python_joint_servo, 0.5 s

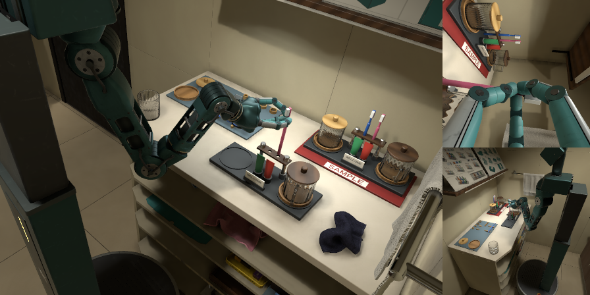R joints 37 13 135 22 -104 23, 507 -254 233, 84 -51 -15, -12 -46 88, 2, tips 0 -5 150, 7 4 150, -13 7 152. Torso joints 665. Base. Camera -263 -728 821, 57 52 -63, 72 -69 8
arm.servo_j([0.645, 0.231, 2.359, 0.377, -1.817, 0.395])
arm.gripper.move(0.002)
arm.move_thumb(0.000, -0.005, 0.150)
arm.move_index(0.007, 0.004, 0.150)
arm.move_middle(-0.013, 0.007, 0.152)
torso.move(0.665)
base.move(0.000, 0.000, 0.000)

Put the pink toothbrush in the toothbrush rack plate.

arm.servo_j([0.643, 0.205, 2.338, 0.369, -1.781, 0.377])
arm.gripper.move(0.000)
arm.move_thumb(0.000, 0.003, 0.146)
arm.move_index(-0.003, -0.002, 0.144)
arm.move_middle(0.003, -0.002, 0.143)
